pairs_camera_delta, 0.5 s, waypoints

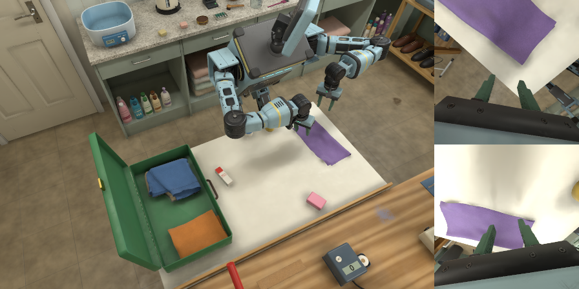R 423 -67 1477, 26 53 80, -78 -37 50, 48. L 555 -198 1536, 2 68 73, -82 -41 40, 49. Base. Camera 1240, -3 -58 -81

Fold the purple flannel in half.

R: position x=-9 y=-26 z=+44 rotation rx=+3.4 ry=+7.8 rz=+16.8 | L: position x=+15 y=+4 z=+7 rotation rx=-1.2 ry=+9.7 rz=+16.0 | base forward=+0 left=+0 turn_left=+0.0
